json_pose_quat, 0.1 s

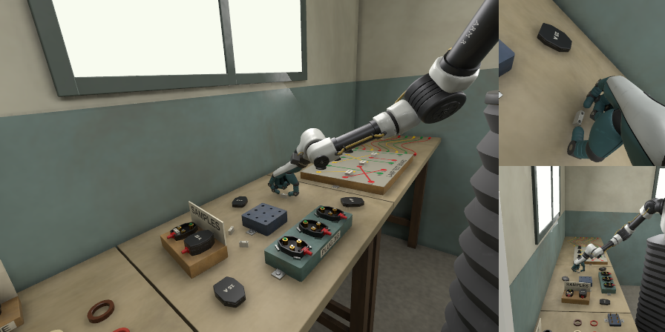R 344 -586 7, 0 0 -100, 82 -58 0, 19, tips 17 23 107, 17 71 108, 6 43 74, -10 40 66, -21 39 59. Base. Camera 451 198 375, 1 -95 -30, -100 2 -9
{"arm": {"position": [0.344, -0.586, 0.007], "rotation": [0.000, -0.888, -0.460, 0.002], "gripper": 0.019, "thumb": [0.017, 0.023, 0.107], "index": [0.017, 0.071, 0.108], "middle": [0.006, 0.043, 0.074], "ring": [-0.010, 0.040, 0.066], "little": [-0.021, 0.039, 0.059]}, "base": [0.000, 0.000, 0.000]}

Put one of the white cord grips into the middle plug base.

{"arm": {"position": [0.344, -0.585, 0.003], "rotation": [-0.001, -0.888, -0.460, 0.002], "gripper": 0.020, "thumb": [0.018, 0.022, 0.106], "index": [0.017, 0.072, 0.107], "little": [-0.021, 0.038, 0.058]}}
